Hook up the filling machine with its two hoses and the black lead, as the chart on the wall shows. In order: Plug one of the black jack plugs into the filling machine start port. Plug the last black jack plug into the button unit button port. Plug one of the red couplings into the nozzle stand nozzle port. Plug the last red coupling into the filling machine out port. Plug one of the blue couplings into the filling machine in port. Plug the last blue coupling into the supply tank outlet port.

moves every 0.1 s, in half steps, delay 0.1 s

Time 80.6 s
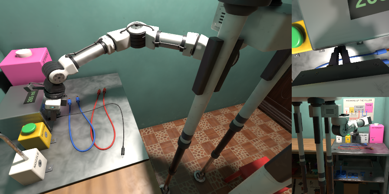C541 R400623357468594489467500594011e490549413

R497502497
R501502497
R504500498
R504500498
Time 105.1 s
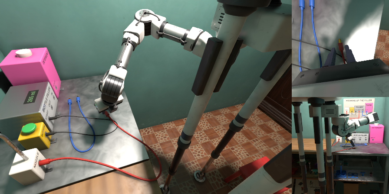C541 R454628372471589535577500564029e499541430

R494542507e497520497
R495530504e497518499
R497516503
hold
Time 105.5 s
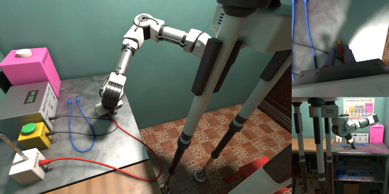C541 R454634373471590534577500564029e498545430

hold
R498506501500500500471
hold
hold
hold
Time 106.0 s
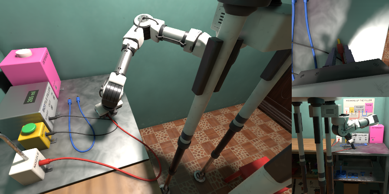C541 R454634373472589534577500564017e498545430

hold
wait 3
R498484501500494500500
R496462502500488500500
R490444502500478500500e518460520
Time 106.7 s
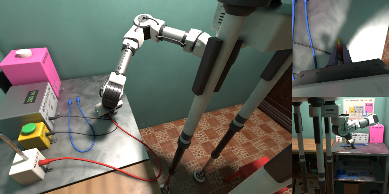C541 R453632373471589534575500566016e499543431

R483442501500468500500e522450519
R469448503500462500500
R453460504500460500500
R441474505500462500500
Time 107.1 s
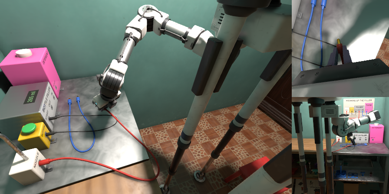C541 R449621374464589526558500582016e503535436

R436486505500462500500e511494515
R434492506500460500500e508500512
R434494506500460500500e508502512
R434496504498460501500e504510509
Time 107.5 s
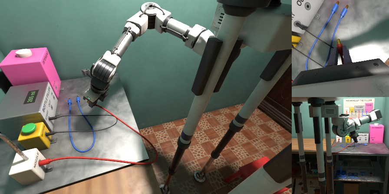C541 R435618375458589515532499595016e505535438

R434496504498460501500e503510507
R434494506500460500500
R434494506500460500500
R434496504500460500500
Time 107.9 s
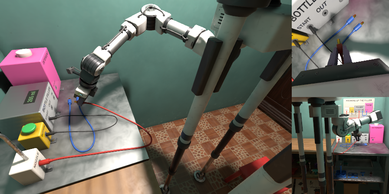C541 R421617377455590502504500600016e505538438

R435502503500462500500
R438514500500462500500e485534487
R446524496498464501500e484538485
R458532495499474503500e484536483
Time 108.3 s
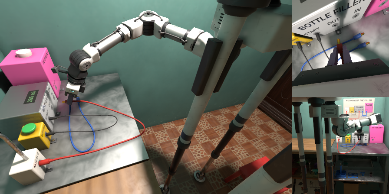C541 R408618377457590490477500597016e502545436

R471532494501484502500
R484522494
hold
hold
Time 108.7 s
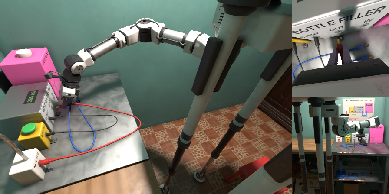C541 R403624376458589485467500595016e500550433

hold
hold
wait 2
R489500501
R479500503
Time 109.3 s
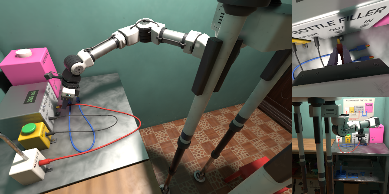C541 R402624376457589486468500595016e499550433

R475500498
R476500496
R477500493
R477500493
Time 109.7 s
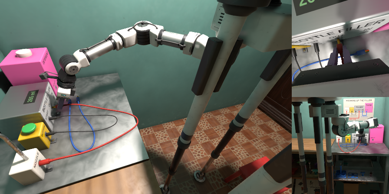C541 R397624376458589486468500595016e497552429

R479500492
R476500491499500503500
R479502492498500505500
R476502491
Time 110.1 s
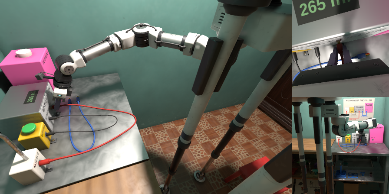C541 R395624375458589485468500595016e496553426

hold
hold
R492500497
R497500499
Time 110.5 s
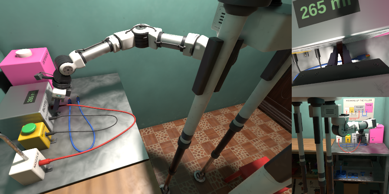C541 R394624375457589485468500595016e495554426

R502500499e506492508
R504500500e503492507
Re502492504
hold
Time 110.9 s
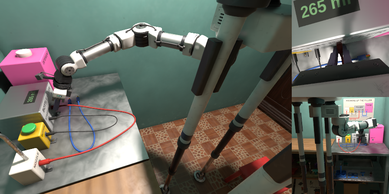C541 R394624375456589485468500595016e496552427

hold
hold
R502500499500500500516
R499500498
hold
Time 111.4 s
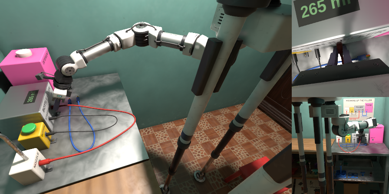C541 R394624375456588485468500595016e496552427

hold
hold
hold
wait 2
R511480504500502500500
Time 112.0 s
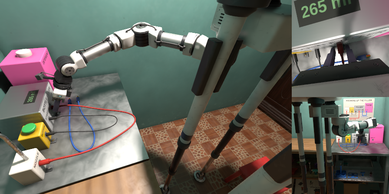C541 R394624375456588485468500595032e496552427

R519464509500508500500
R517462514499528498500
R513476514498550496497
R508484514498562496500e494466481
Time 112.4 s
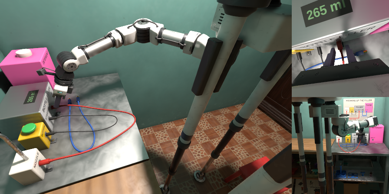C541 R397618376455589491481501598032e497546429

R508488518499564498500e491466476
R506490523499564498500e490476474
R507496525497564497500e490484474
R505498526497564497500
